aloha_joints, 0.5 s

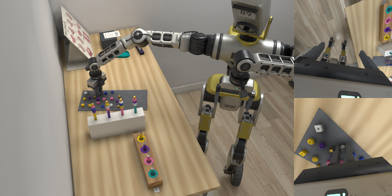R joints 100 95 -141 44 121 -62 -130, 162 -750 18, 0 0 -100, -95 32 0, 17. L joints 116 7 -89 81 -65 98 -104, 402 -33 340, 0 0 -100, 0 -100 0, 110. Torso joints 466. Base. Camera 1224 -125 1113, -69 -21 -69, -28 96 -2
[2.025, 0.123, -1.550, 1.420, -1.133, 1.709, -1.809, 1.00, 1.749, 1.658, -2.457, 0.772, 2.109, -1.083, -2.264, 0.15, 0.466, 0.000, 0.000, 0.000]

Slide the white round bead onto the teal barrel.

[2.025, 0.124, -1.550, 1.420, -1.134, 1.709, -1.810, 1.00, 1.702, 1.829, -1.807, 1.018, 1.601, -1.459, -1.930, 0.10, 0.466, 0.000, 0.000, 0.000]
